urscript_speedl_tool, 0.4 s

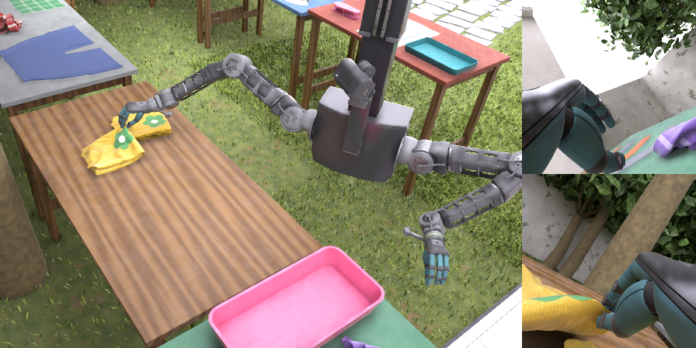R -510 1238 1795, -58 78 -23, -73 -62 -28, 2, tips 16 35 125, 21 53 126, 7 53 127, -12 47 122. L 587 1178 968, -15 56 -81, 10 83 55, 36, tips 15 -21 125, 21 -72 125, 4 -72 125, -12 -72 122. Base. Camera 1335, 4 63 77, 100 -6 0

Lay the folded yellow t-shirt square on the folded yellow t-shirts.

speedl(in_tool([-0.056, -0.022, -0.036, -0.01, -0.01, -0.01]), a=5) # right
rq_move(255) # right
set_thumb([0.000, 0.000, 0.000]) # right
set_index([0.000, 0.000, 0.000]) # right
set_middle([0.000, 0.000, 0.000]) # right
set_ring([0.000, 0.000, 0.000]) # right
speedl(in_tool([0.000, 0.000, 0.000, 0.00, 0.00, 0.00]), a=5) # left
rq_move(160) # left
set_thumb([0.000, 0.000, 0.000]) # left
set_index([0.000, 0.000, 0.000]) # left
set_middle([0.000, 0.000, 0.000]) # left
set_ring([0.000, 0.000, 0.000]) # left
set_base([0.000, 0.000, 0.000])
